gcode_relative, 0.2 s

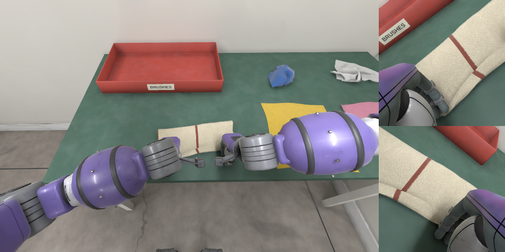R 375 -126 22, -12 -1 -99, 99 7 -12, 24, tips 15 27 124, 21 66 125, 4 67 125, -12 67 121. L 364 47 22, -12 -1 -99, -99 -7 12, 25, tips 15 -27 124, 21 -66 125, 4 -66 125, -12 -67 121. Base. Head 0 55. Camera 139 0 548, 57 0 -82, 0 -100 0

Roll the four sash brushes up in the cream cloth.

T1 G91 G1 X-9.3 Y-0.9 Z7.4 A0.0 B0.0 C0.0 S24.2
T2 G91 G1 X-9.1 Y0.0 Z7.6 A0.0 B0.0 C0.0 S24.8
